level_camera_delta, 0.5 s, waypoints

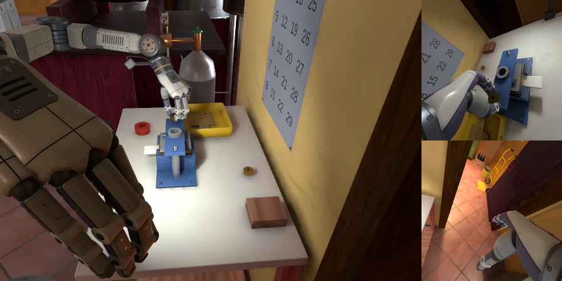R -102 199 177, 0 100 0, 92 0 -38, 96, tips 15 -12 123, 21 106 124, 4 106 125, -13 107 122, -28 104 102. L -104 470 839, 1 100 0, -73 0 68, 22, tips 17 -27 124, 23 -64 126, 6 -64 125, -10 -43 56, -22 -42 51. Base. Camera 598, 2 56 83, 100 -3 0

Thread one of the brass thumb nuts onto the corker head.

R501500500 L500501500501631499485t499480494i498510497m500509496r500500500l501501500 B500500500
